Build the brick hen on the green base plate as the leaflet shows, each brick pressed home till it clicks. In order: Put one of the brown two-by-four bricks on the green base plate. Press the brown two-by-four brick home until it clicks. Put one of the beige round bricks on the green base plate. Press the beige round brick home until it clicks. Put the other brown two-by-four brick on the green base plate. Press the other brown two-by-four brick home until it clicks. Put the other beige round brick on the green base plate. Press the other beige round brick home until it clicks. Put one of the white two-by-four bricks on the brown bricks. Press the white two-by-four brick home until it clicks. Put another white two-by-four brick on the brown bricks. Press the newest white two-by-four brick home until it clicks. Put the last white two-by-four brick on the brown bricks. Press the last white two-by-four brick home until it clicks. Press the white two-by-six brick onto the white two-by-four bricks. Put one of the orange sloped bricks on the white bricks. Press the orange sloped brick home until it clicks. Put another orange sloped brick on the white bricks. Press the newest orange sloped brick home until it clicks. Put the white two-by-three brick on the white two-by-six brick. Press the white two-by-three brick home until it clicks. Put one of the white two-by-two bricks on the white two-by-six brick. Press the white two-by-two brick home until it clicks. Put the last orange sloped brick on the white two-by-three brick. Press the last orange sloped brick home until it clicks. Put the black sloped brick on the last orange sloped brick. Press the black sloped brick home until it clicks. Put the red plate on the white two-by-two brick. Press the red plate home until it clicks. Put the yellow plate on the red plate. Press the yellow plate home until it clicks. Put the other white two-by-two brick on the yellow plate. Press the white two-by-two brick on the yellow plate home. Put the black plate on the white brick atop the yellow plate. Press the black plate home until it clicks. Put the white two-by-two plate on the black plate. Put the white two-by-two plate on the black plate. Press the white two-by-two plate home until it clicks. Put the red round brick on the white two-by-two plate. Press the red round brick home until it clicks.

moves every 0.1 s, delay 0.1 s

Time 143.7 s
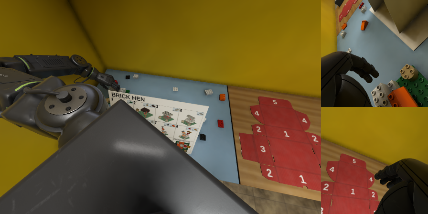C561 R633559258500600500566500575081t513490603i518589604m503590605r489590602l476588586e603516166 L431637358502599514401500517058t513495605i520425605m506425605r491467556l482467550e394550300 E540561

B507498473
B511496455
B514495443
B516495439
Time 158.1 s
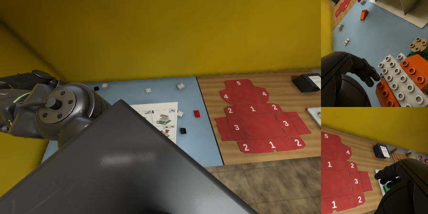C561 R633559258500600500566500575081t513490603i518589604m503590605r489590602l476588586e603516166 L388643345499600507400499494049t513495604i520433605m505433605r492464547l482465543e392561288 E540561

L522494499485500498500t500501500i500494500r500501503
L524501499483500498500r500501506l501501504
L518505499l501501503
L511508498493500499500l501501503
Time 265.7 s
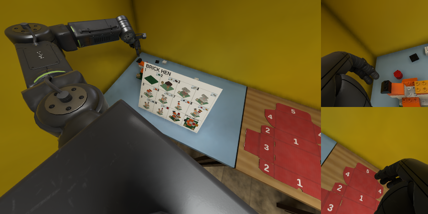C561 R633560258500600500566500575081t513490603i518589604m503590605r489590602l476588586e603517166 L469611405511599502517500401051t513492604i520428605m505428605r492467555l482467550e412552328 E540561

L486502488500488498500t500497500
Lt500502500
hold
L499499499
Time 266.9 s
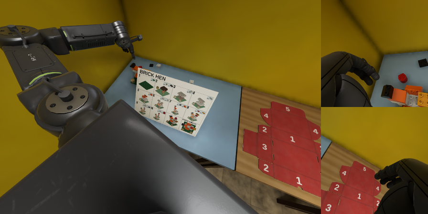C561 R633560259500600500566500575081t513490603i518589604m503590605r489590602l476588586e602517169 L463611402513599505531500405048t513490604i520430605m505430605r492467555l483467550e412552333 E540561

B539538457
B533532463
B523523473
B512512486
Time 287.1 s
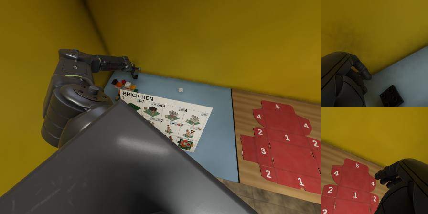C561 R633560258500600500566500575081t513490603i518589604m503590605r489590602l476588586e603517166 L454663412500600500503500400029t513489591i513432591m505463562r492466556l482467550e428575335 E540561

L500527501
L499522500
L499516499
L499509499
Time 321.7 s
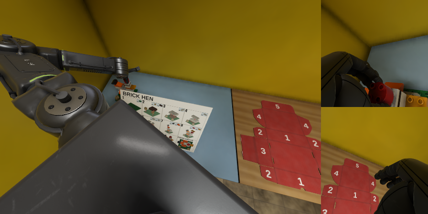C561 R633560258500600500566500575081t513490603i518589604m503590605r489590602l476588586e603517166 L451634372501600500549500413026t513481604i521442605m505443605r491464547l482465543e404553319 E540561

hold
L499500500499499500500
L499500500499498499500
hold
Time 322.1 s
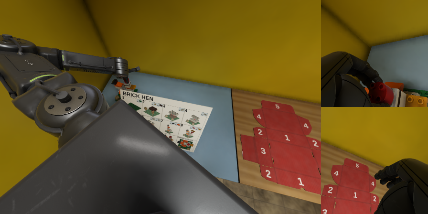C561 R633560258500600500566500575081t513490603i518589604m503590605r489590602l476588586e603517166 L451634372501600500549500413026t513481604i521442605m505443605r491464547l481465543e404553319 E540561

hold
L500502499
L500505499
L500505499
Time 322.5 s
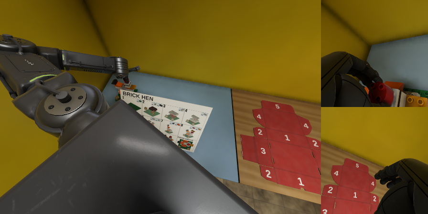C561 R633560258500600500566500575081t513490603i518589604m503590605r489590602l476588586e603517166 L451634372501600499550499414026t513481604i521442605m505443605r491464547l481465543e404553319 E540561

hold
L499501499
hold
hold
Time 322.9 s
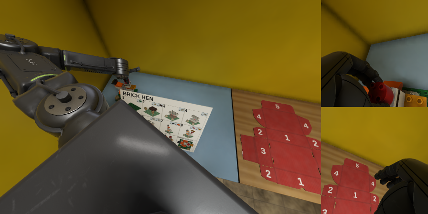C561 R633560258500600500566500575081t513490603i518589604m503590605r489590602l476588586e603517166 L451636372501600499550499414026t513481604i521442605m505443605r491464547l481465543e405553320 E540561

L500499499
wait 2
L500499498
hold
L500500498
L499501499
hold
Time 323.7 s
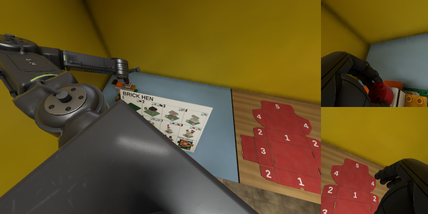C561 R633560258500600500566500575081t513490603i518589604m503590605r489590602l476588586e603517166 L451636372501600499550499414026t513481604i521442605m505443605r491464547l481465543e405553320 E540561

L499501499
hold
Li498507498
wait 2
Lt501494499i500504499m500503499
L499499499t500499500i501500500m500500501
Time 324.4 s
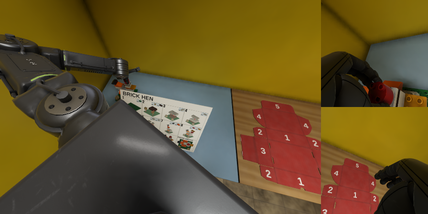C561 R633560258500600500566500575081t513490603i518589604m503590605r489590602l476588586e603517166 L451636372501600499550499414027t513481604i521442605m505442605r491464547l481465543e405553320 E540561

Lt500501500i500499500m500499500
L500496499t500501500i500498500m500498500
L500484499t500502500i500498500m500498499
L499473501t500503500i500497500m500497500
L493474511501500501500t500506500i500493500m500493500r500502502l500502502
L487485521t500504500r501502503l500501502
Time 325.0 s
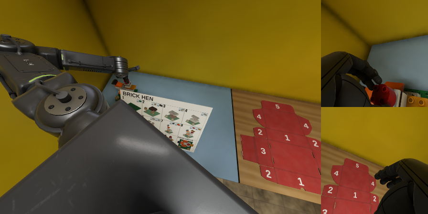C561 R633560258500600500566500575081t513490603i518589604m503590605r489590602l476588586e603517166 L451632372501600499550499414032t513484604i521439605m505440605r491464547l481465543e404553318 E540561

L488499521500500502500r500501506l501502504
L492509514r500500505l501501502
L496516506i499500500
L498519501r500500502l500500501
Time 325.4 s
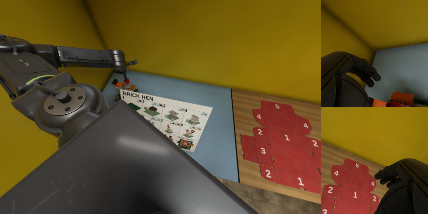C561 R633560258500600500566500575081t513490603i518589604m503590605r489590602l476588586e603517166 L448630378500600499550499414042t513488604i521433605m506434605r491466553l482467547e404553319 E540561

L499516499
L499512498r500500501l500500501
L499511498r500500501l500500501
L498507500t500501501l500500501
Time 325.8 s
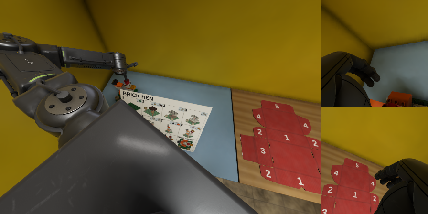C561 R633560258500600500566500575081t513490603i518589604m503590605r489590602l476588586e603517167 L448633379500600499550499414041t513487604i520433605m506434605r491466555l482467548e405553321 E540561

L498489501l500500501
L498471500t499503501l501500501e491500486
L504466492l501500501
L508473483
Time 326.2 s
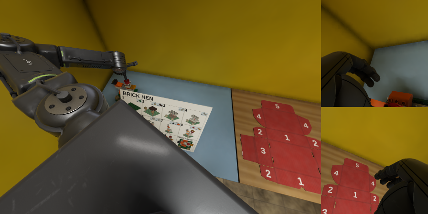C561 R633560258500600500566500575081t513490603i518589604m503590605r489590602l476588586e603517166 L448629378500600499550499414042t513488605i520433605m506434605r491466555l482467549e403552317 E540561

L508485481501500500500l500500501
hold
L503498495t501500500
L501500499
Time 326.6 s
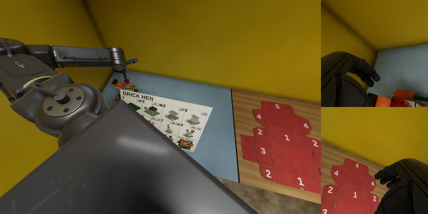C561 R633560258500600500566500575081t513490603i518589604m503590605r489590602l476588586e603517166 L450624374500600500550500414043t512489605i520433605m506434605r491466555l482467550e402552316 E540561

hold
hold
hold
hold
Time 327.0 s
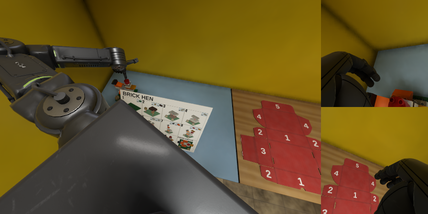C561 R633560258500600500566500575081t513490603i518589604m503590605r489590602l476588586e603517166 L450624374500600499550500414043t513489605i520433605m506434605r491466555l482467550e402552315 E540561

hold
L500499498
hold
hold
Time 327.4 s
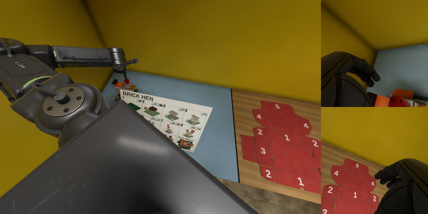C561 R633560258500600500566500575081t513490603i518589604m503590605r489590602l476588586e603517166 L450624374500600499550500414043t513489605i520433605m506434605r491466555l482467550e402552316 E540561

hold
hold
L506491500500505500500t500505500i500494500m500494500
L512483501500511500500t500511500i500489500m500488500
L517475501500516500500t500516500i500484500m500484500
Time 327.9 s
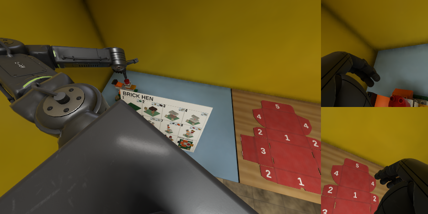C561 R633560258500600500566500575081t513490603i518589604m503590605r489590602l476588586e603517166 L451623374500600499548500413048t513491605i520430605m506431605r491466555l482467550e402552315 E540561

L520472501500518500500t500517499i500486500m500483500
L520471501500518500500t500512499m500488500
L521471501500518500500i500494499
L520472501500517500500
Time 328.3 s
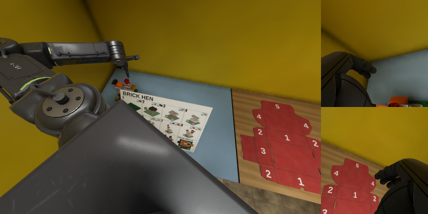C561 R633560258500600500566500575081t513490603i518589604m503590605r489590602l476588586e603517166 L456616374500600499533500406081t513508604i520414605m506413606r491466555l482467550e401552314 E540561

L518475501500516499500
L512482501500512499500t500501500
L507489500
hold
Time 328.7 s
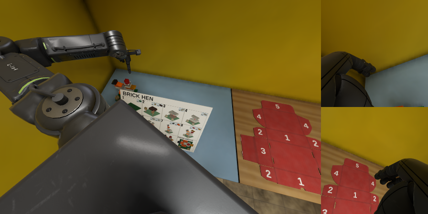C561 R633560258500600500566500575081t513490603i518589604m503590605r489590602l476588586e603517166 L462607375500600499516499401081t513511603i520412605m506411606r491466555l482467550e401551314 E540561

hold
hold
hold
L499500499
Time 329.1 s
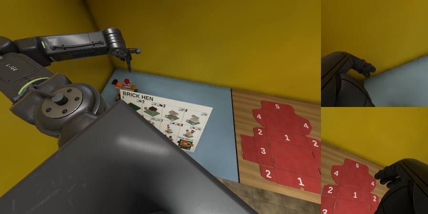C561 R633560258500600500566500575081t513490603i518589604m503590605r489590602l476588586e603517166 L463607375500600499514499401081t513511603i520412605m506411606r491466555l482467550e401551314 E540561

hold
hold
hold
hold
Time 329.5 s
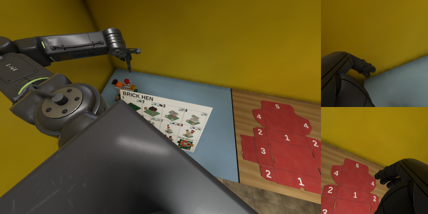C561 R633560258500600500566500575081t513490603i518589604m503590605r489590602l476588586e603517166 L463607375500600499514499401081t513511603i520412605m506411606r491466555l482467550e401551314 E540561

hold
hold
hold
hold
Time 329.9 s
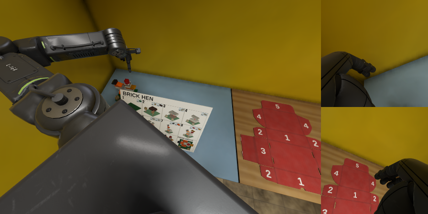C561 R633560258500600500566500575081t513490603i518589604m503590605r489590602l476588586e603517166 L463607375500600499514499401081t513511603i520412605m506411606r491466555l482467550e401551314 E540561

done
